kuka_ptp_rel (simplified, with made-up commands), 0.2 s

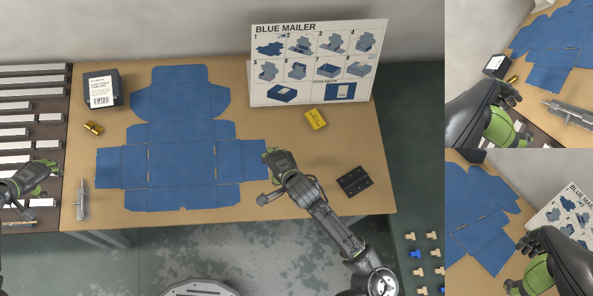R joints 71 52 -58 105 66 -69 25, 546 -197 132, 10 6 -99, 91 41 11, 55, tips 15 12 124, 21 82 126, 4 81 125, -12 81 122, -28 85 109. L joints 19 67 9 97 83 -81 -19, 458 452 120, 7 -2 -100, -90 43 -7, 54, tips 15 -12 124, 21 -82 126, 4 -80 125, -12 -81 122, -28 -85 109. Torso joints 298. Base. Camera 176 -85 1290, 35 3 -94, 8 -100 0

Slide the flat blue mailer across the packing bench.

R: PTP_REL {A1 1.72, A2 -6.33, A3 -1.89, A4 -9.25, A5 -0.38, A6 -0.96, A7 -2.99}
R: GRIP(53.3)
R: SET_thumb({thumb_x 0.0, thumb_y -3.2, thumb_z 0.0})
R: SET_index({index_x 0.0, index_y 1.0, index_z 0.0})
R: SET_little({little_x 0.1, little_y -1.9, little_z 0.3})
L: PTP_REL {A1 15.04, A2 -5.71, A3 -13.21, A4 -5.97, A5 -4.75, A6 -3.49, A7 -1.61}
L: GRIP(52.5)
L: SET_thumb({thumb_x -1.0, thumb_y 1.7, thumb_z 0.0})
L: SET_index({index_x 0.0, index_y -1.0, index_z 0.0})
L: SET_little({little_x 0.1, little_y 2.3, little_z 0.4})
SET_torso({t1 -1.3})
